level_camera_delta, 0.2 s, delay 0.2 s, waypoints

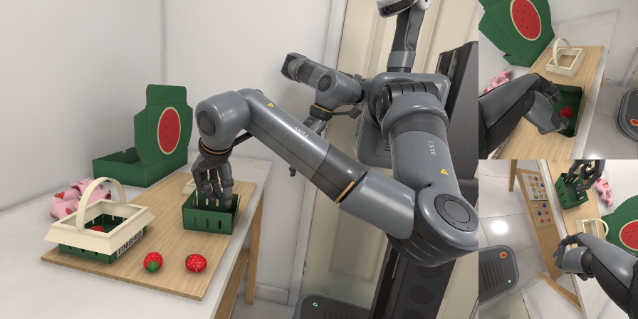R 222 191 712, 32 88 34, -89 41 -21, 0, tips 35 77 94, 30 110 120, 6 40 65, -13 37 59. L -26 241 533, 25 97 3, 57 -12 -82, 36, tips 17 -21 123, 26 -73 125, 6 -74 125, -13 -40 65. Base. Camera 1141, 2 27 96, 100 -7 0

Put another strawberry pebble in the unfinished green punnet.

R501500499499498500500t500500500i500500500m500500500r500500500 L490490460495468506518t500509500i501491500m500491500r500500501 B500500500
